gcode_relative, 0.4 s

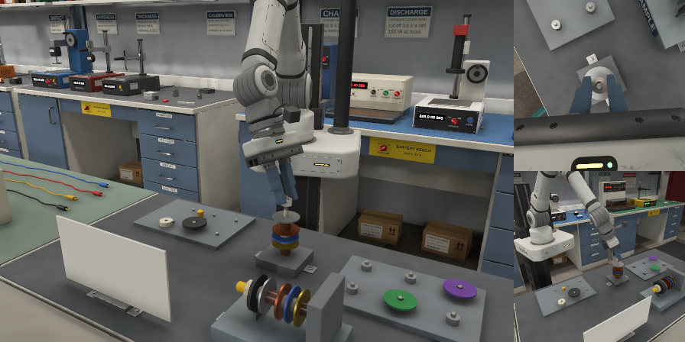R 637 90 149, 24 34 -91, 81 -59 0, 20. Base. Camera 1400 225 466, -92 -23 -32, -25 97 0

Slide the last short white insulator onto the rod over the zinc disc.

G91 G1 X0.3 Y0.0 Z-20.2 A0.0 B0.0 C-0.5 S15.0
